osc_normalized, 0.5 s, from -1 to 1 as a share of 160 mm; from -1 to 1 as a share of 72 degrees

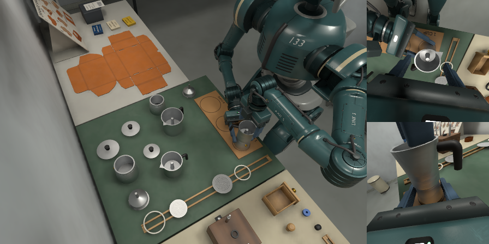R 283 117 820, 36 90 -26, 93 -37 0, 60. L 283 121 924, -1 0 -100, 7 100 0, 82. Base. Camera 750 447 1674, -28 -50 -82, -87 49 0

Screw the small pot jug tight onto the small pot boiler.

[0.000, 0.000, 0.000, 0.000, 0.000, 0.000, 0.08, 0.000, 0.000, -0.090, 0.000, 0.000, 0.007, -0.49, 0.000, 0.000, 0.000]
